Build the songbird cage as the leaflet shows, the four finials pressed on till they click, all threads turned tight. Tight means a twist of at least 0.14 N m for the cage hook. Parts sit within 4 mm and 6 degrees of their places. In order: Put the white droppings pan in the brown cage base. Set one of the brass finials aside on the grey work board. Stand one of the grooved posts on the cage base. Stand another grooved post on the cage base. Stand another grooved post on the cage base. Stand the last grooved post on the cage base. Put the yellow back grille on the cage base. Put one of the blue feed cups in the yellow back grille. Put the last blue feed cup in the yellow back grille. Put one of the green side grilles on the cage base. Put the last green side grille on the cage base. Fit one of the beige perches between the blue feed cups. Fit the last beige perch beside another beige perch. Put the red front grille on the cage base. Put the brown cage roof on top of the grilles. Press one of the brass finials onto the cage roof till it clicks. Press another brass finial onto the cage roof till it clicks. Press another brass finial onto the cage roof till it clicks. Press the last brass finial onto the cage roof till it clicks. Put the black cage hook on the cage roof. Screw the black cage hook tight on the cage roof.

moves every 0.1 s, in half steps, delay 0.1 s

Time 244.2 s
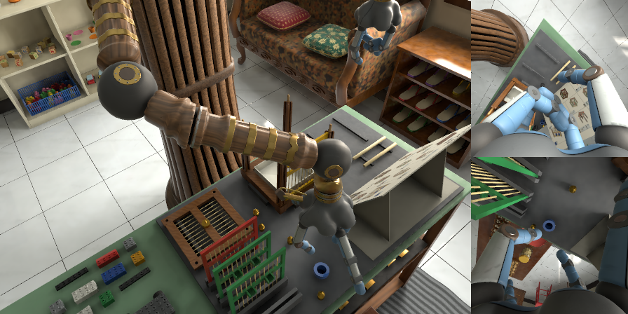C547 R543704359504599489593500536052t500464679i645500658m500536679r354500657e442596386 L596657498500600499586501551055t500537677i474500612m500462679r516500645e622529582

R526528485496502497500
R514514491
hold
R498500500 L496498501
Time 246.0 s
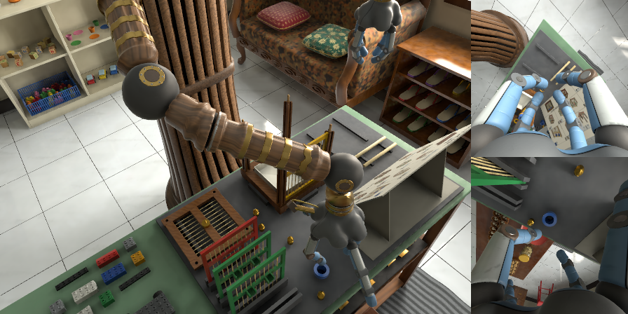C547 R548710356505599487594500535052t500464679i645500658m500536679r354500657e451601391 L596657498500600500586500551043t500530679i522500676m500468679r475500678e622529581

hold
hold
hold
R496506501
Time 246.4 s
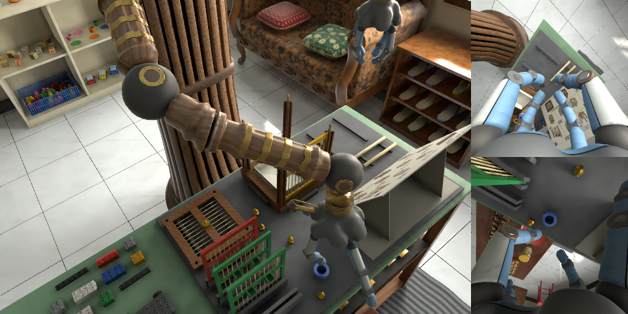C547 R548710356505599487594500535052t500464679i645500658m500536679r354500657e451601391 L596657498500600500586500551037t500528679i528500679m500472679r473500678e622529581

R491514502
R485526503
R481540504
R477550503
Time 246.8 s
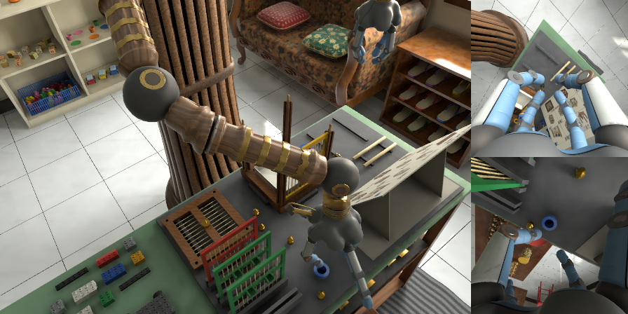C547 R547715356505599487594500535052t500464679i645500658m500536679r354500657e450603391 L596657498500600500586500551037t500528679i528500679m500472679r473500678e622529581

R477554503e509524514
R483552503e515524517
R488542500
R492530500 L498498502
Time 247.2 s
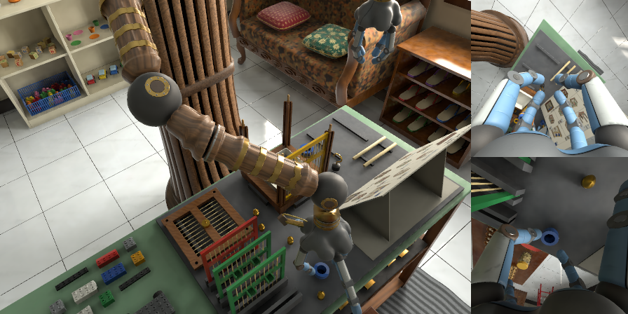C547 R543727357505599487594500535052t500464679i645500658m500536679r354500657e451608394 L596657498500600500586500551037t500528679i528500679m500472679r473500678e622529581

R496518499
R498510500
R498504502
hold
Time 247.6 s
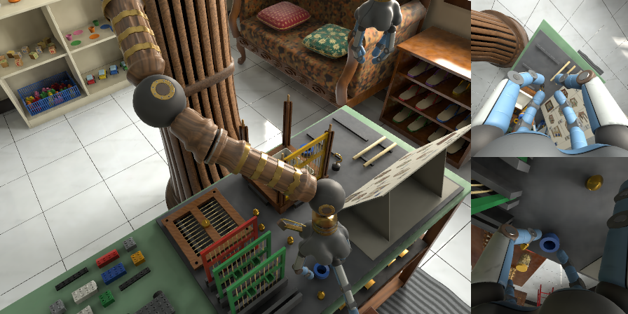C547 R543731356505599487594500535052t500464679i645500658m500536679r354500657e452611396 L596657498500600500586500551037t500528679i528500679m500472679r473500678e622529582

hold
Rt500505500m500495500
hold
Rt500505500m500495500
Rt500505500m500495500
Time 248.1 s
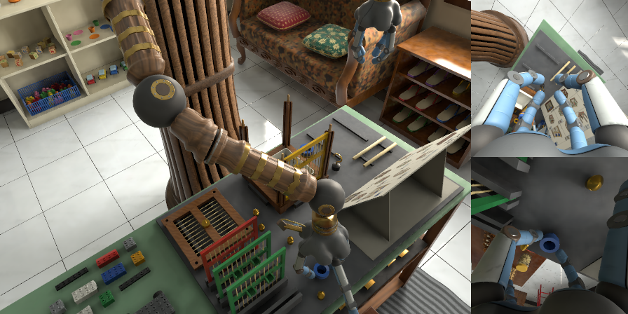C547 R543731356505599487594500535043t500469679i645500658m500532679r354500657e452611396 L596657498500600500586500551037t500528679i528500679m500472679r473500678e622529581

Rt500505500m500495500
Rt500505500m500495500
Rt500502499m500496498r501500501
Rt500505497i498500502m500492496r505500504
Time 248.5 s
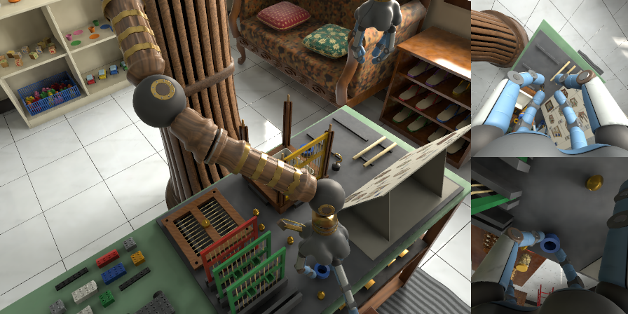C547 R543731356505599487594500535037t500472680i645500658m500530680r354500657e452611396 L596657498500600500586500551037t500528679i528500679m500472679r473500678e622529581

Rt500508495i493500506m500487493r508500506
Ri490500508m500488494r508500506
Rt500509496i490500508m500488495r508500506
R496494501i492500506r508500506
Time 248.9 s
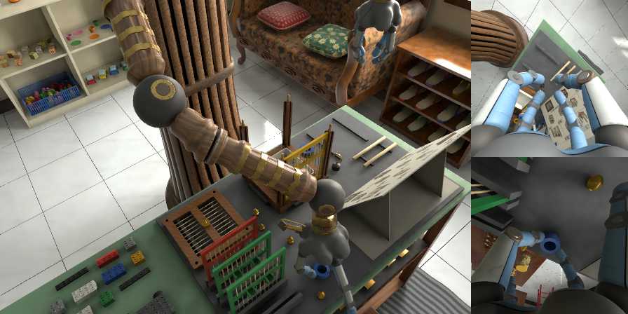C547 R543731356505599487594500535036t500473678i638500665m500528678r362500663e452611397 L596657498500600500586500551037t500528679i528500679m500472679r473500678e622529581

R496482501i492500505r508500505
R497466504i495500503r508500505
R498448508i495500503m499488494r508500505
R496428509i494500504r508500504e483462474 L496498501
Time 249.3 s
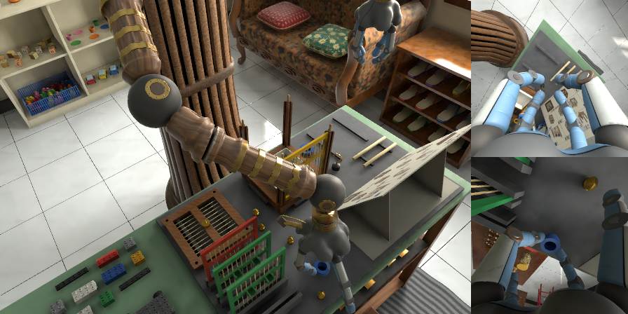C547 R543726357505599487594500535036t500473678i629500671m501528679r371500670e450610395 L596657498500600500586500551037t500528679i528500679m500472679r473500678e622529582

R496410511i494500504r508500504e480452469
R497398516i496500502r507500504e477450471
R496392518e479448473
R496390518r505500503e483446476
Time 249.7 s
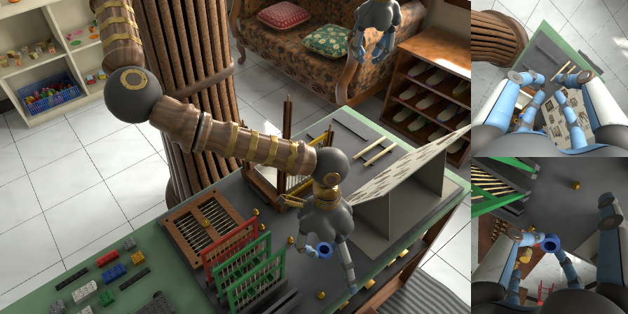C547 R542706360505599486594500535035t500473679i623500675m501528678r380500675e443600388 L596657498500600500586500551037t500528679i528500679m500472679r473500678e622529582

R496390520502502500500i498500501m498488495e486446479
R496390520e490446481
R496390522i497500501e491448484
R495394523e493450486
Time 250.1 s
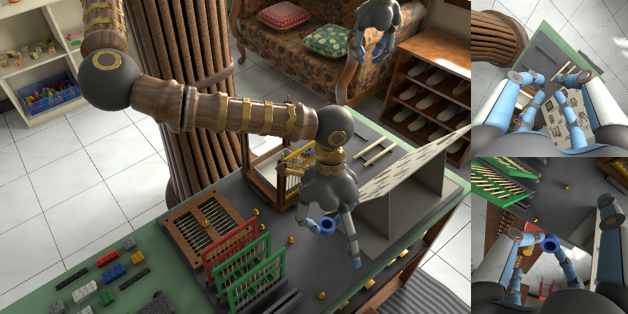C547 R542682364506599486594499534036t500473679i621500675m500528679r384500677e437587382 L596657498500600500586500551037t500528679i528500679m500472679r473500678e622529582

R493408531i498500501m500488495e494456489
R488428547502502500500i496500501
R482450566
R479474583500502502500
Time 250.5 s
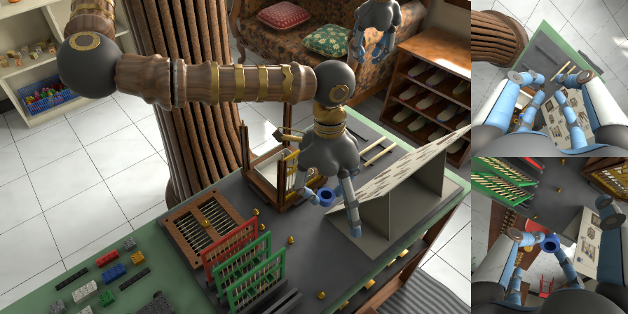C547 R540664372505599486594499533036t500473679i617500677m500528679r384500677e433577380 L596657498500600500586500551037t500528679i528500679m500472679r473500678e622529582

R474492595e498498500
R473502603502502500500e500508502
R470508606502504500500e502514502
R470510606502504500500e505516503
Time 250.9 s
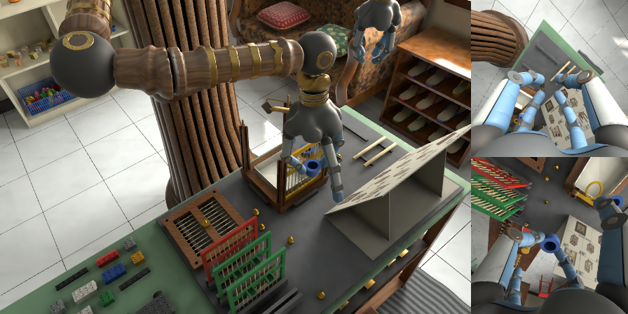C547 R535663394505599486595500532036t500473679i615500677m500528679r384500677e431577379 L596657498500600500586500551037t500528679i528500679m500472679r473500678e622529582

R470510604e513522507
R470512604502502502500e519526508
R475522593502504500500e521526508
R480536576
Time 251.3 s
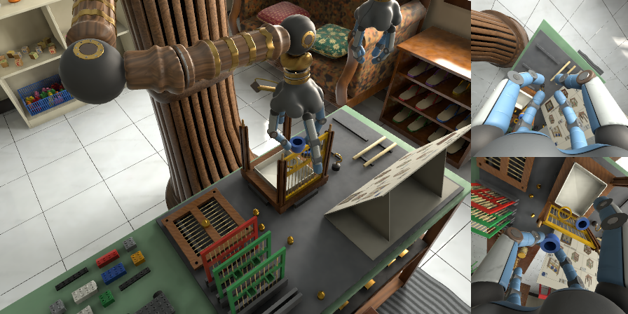C547 R529666417504599486596500529036t500473679i615500677m500528679r384500677e433581380 L596657498500600500586500551037t500528679i528500679m500472679r473500678e622529581

R485550552502502500500
R490562531
R495564513500502500500
R497558504500502500500e508528510
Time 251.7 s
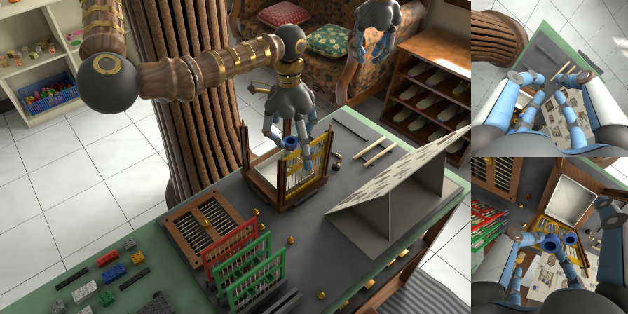C547 R527680427504599486596500527036t500473679i615500677m500528679r384500677e436592384 L596657498500600500586500551037t500528679i528500679m500472679r473500678e622529581

R498540500
R498522500
R496508501
hold
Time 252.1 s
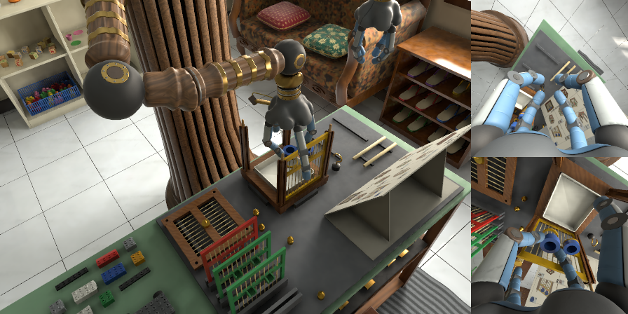C547 R527686426504599486596500527036t500473679i615500677m500528679r384500677e436594384 L596657498500600500586500551037t500528679i528500679m500472679r473500678e622529581

R498498500
hold
hold
R498500498m498487494
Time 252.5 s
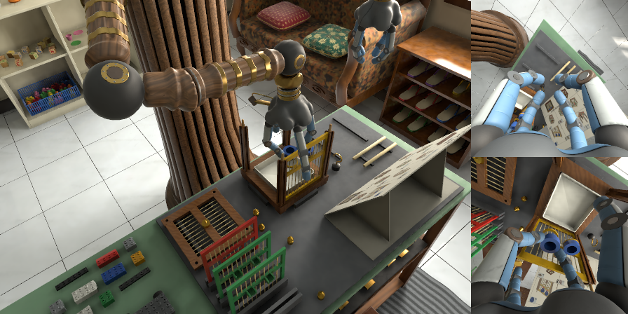C547 R527686426504599486596500527036t500473679i615500677m500528679r384500677e436594384 L596657498500600500586500551037t500528679i528500679m500472679r473500678e622529581

R499502496
R499506494
R500510492500500498500
R499514494
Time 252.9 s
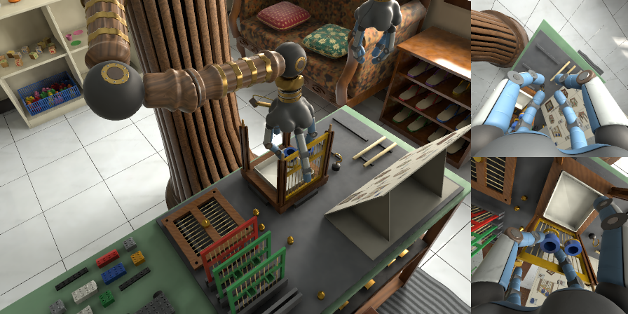C547 R528687425504599486596500527036t500473679i615500677m499528679r384500677e436595384 L596657498500600500586500551037t500528679i528500679m500472679r473500678e622529581

R498516498
R498516500
R498516502
R498512502
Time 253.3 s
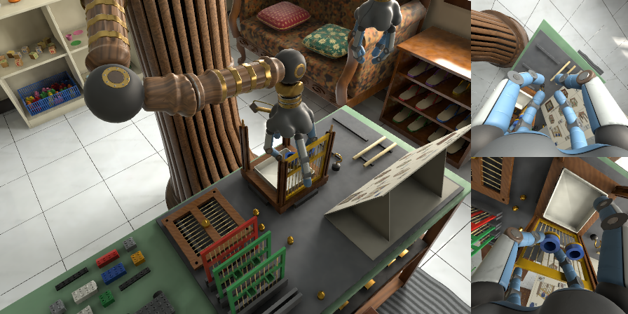C547 R528691424505599486596499527036t500473679i615500677m499528679r384500677e436597385 L596657498500600500586500551037t500528679i528500679m500472679r473500678e622529581

R498508502
Rt500508497m500488495
hold
hold
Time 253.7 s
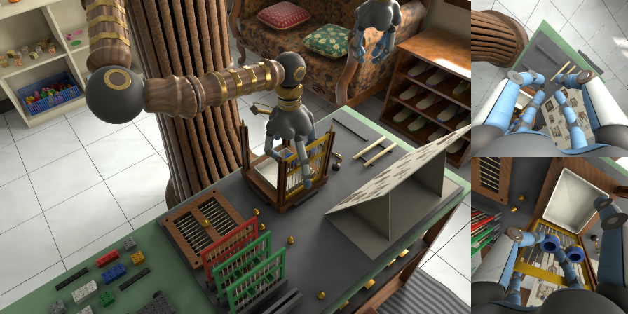C547 R528693425505599486596499527036t500473679i615500677m499529679r384500677e436598386 L596657498500600500586500551037t500528679i528500679m500472679r473500678e622529581

hold
Rt500504498m500494497
Rt500500499m500499500
Rt500499500m500501500
Rt500498500m500502500
Rt500498500m500502500
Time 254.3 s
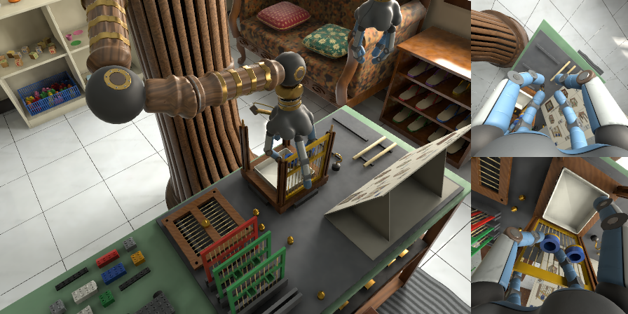C547 R528693425505599486596499527038t500472679i615500677m499530679r384500677e436598386 L596657498500600500586500551037t500528679i528500679m500472679r473500678e622529581

Rt500497500i502500499m500503500r498500499
Rt500494500i513500493m501507500r486500493
Ri517500491m501508500r483500491
Rt500496500i521500487m501507500r480500488
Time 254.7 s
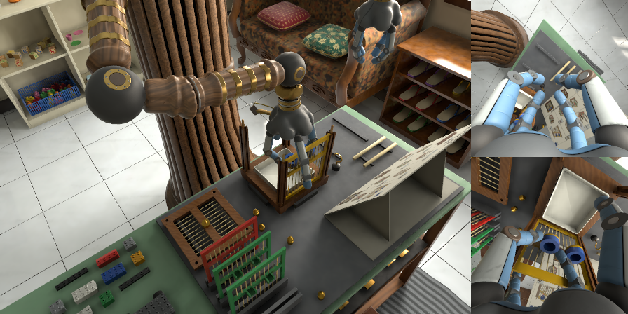C547 R528693425505599486596499527045t500468679i619500675m499533679r381500676e436598386 L596657498500600500586500551037t500528679i528500679m500472679r473500678e622529581

Ri514500491m501505500r485500489
Ri511500493m501504500r488500491
R498496502i507500495r492500493
R496488501i506500495m501503501
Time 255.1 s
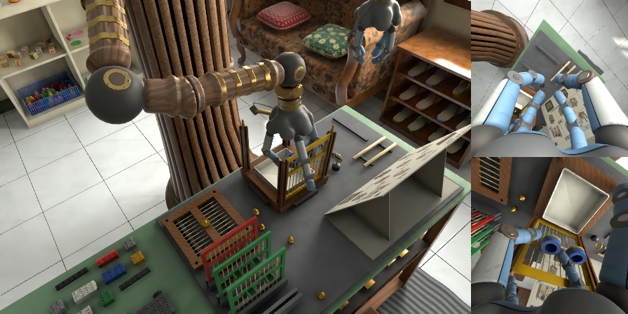C547 R528693424505599486596499527053t500464679i641500661m500537678r358500661e435598386 L596657498500600500586500551037t500528679i528500679m500472679r473500678e622529581

R495476503
R489464502m500500501r498500499
R482450500m500498500e490468488
R475440495m499497500
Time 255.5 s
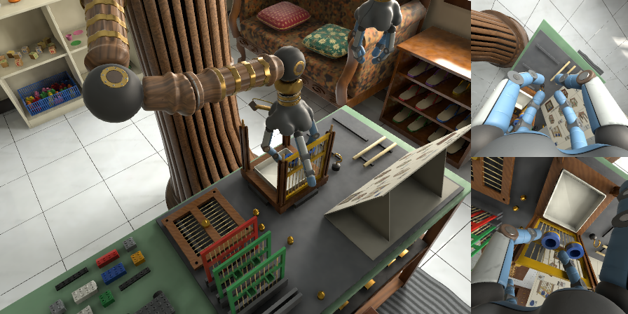C547 R527688425505599486596499527056t500464679i645500658m501540679r354500658e435596385 L596657498500600500586500551037t500528679i528500679m500472679r473500678e622529581

R468438485
R467446473m500498500r499500499
R471458455
R480476439m500499500
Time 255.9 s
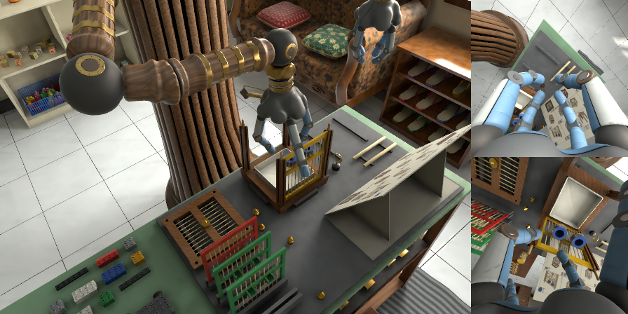C547 R521675421505599486596499527053t500464679i646500658m500537679r355500659e428588381 L596657498500600500586500551037t500528679i528500679m500472679r473500678e622529581

R490494422
R491508414e470484496
R489516414e472486496
R483524423
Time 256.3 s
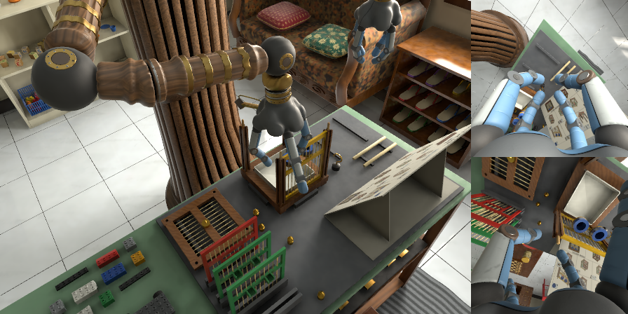C547 R518673405505599487596499527052t500464679i646500658m500536679r355500659e419583380 L596657498500600500586500551037t500528679i528500679m500472679r473500678e622529581

R475532435
R467536452
R464536468
R469530483
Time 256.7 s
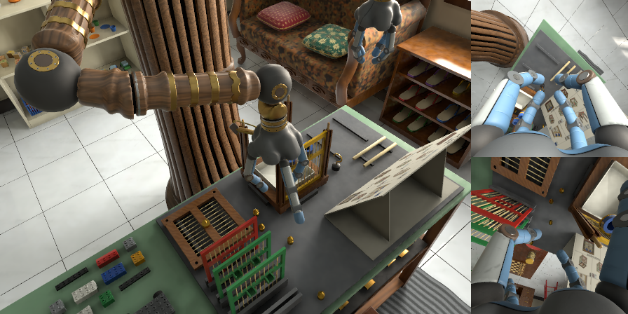C547 R514680391504599487596499527052t500464679i646500658m500536679r355500659e411584380 L596657498500600500586500551037t500528679i528500679m500472679r473500678e622529582

R479520492
R488512498
hold
hold
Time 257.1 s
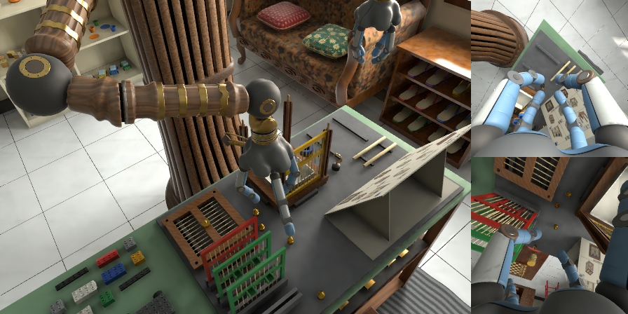C547 R509685388505599487596499527052t500464679i646500658m500536679r356500659e407587381 L596657498500600500586500551037t500528679i528500679m500472679r473500678e622529581

hold
hold
Rt500496501i499500501m500503501r500500499
Rt500479506i490500508m500521506r508500506
Rt500456506i477500516m500547506r521500514
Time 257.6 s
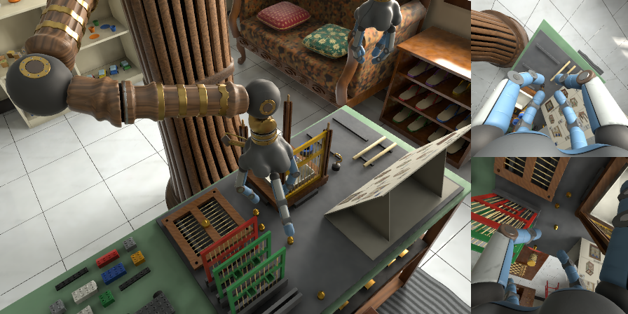C547 R509685388505599486596499527056t500462680i645500658m500538679r358500661e407587381 L596657498500600500586500551037t500528679i528500679m500472679r473500678e622529581

Rt500442501i469500519m500563500r527500515
Rt500450495i473500514m500553494r522500510
Rt500467493i484500507m500532493
hold
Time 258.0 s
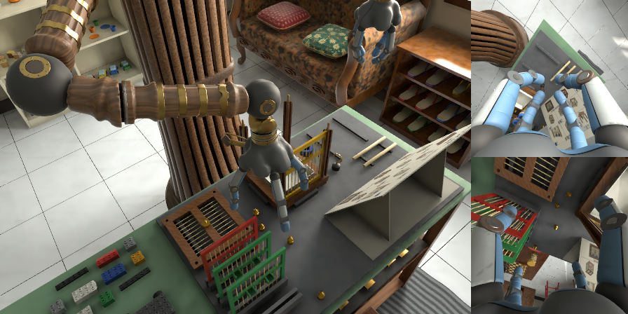C547 R509685388505599486596499527183t500398682i614500678m500602682r388500679e407587381 L596657498500600500586500551037t500528679i528500679m500472679r473500678e622529581

hold
hold
Rt500502500i499500500m500500499r501500500
R495496495500502500500t500513500i493500500m500494500r506500500
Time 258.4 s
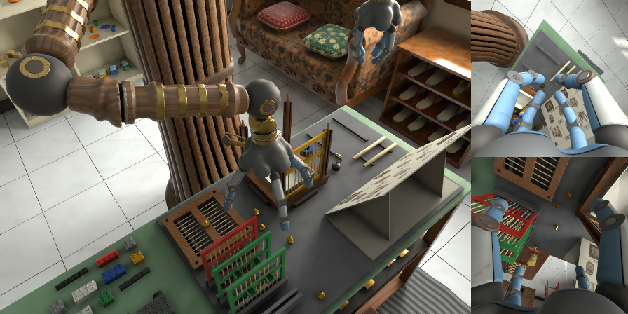C547 R509685388505599486596499527195t500389679i610500679m500610679r390500679e407587381 L596657498500600500586500551037t500528679i528500679m500472679r473500678e622529581

R491492486502506500500t500513500i488500500m500489500r512500500
R483486472504510499500t500511500i488500500m500488500r511500500e488490500
R476480458504514499500t500507500i489500500m500489500r511500500e482482498
R469472444506518499500t500505500i488500500m500489500r511500500
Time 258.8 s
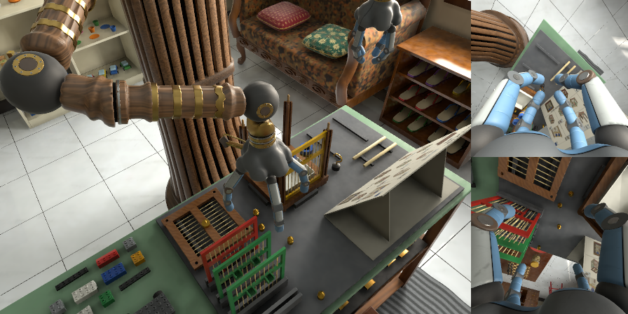C547 R506683382504599488598498519172t500404679i596500679m500596679r404500679e403584381 L596657498500600500586500551037t500528679i528500679m500472679r473500678e622529581

R465466433508522500500t500504500i488500500m500489500r511500500
R464464427508524502500t500505500i488500500m500489500r510500500
R463464425508524502500t500507500i488500500m500489500r511500500
R462466427508524502500t500508500i488500500m500488500r511500500e482484500
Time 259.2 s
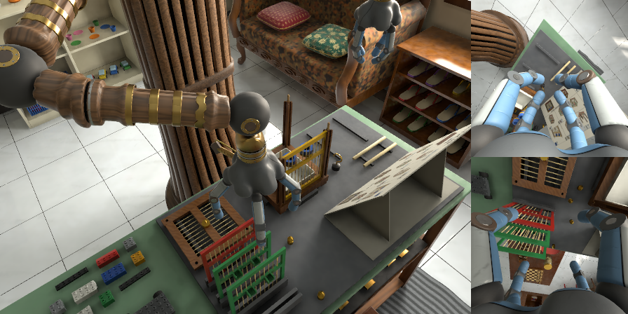C547 R500676368502600494600498504154t500410679i583500679m500584679r415500679e397582381 L596657498500600500586500551037t500528679i528500679m500472679r473500678e622529581

R463466431508522502500t500509500i488500500m500488500r511500500e486482499
R471470441506520501500t500509500i488500500m500488500r511500500e492482498
R475476452504516501500t500509500i488500500m500488500r511500500
R482484470502510500500t500509500i488500500m500488500r512500500
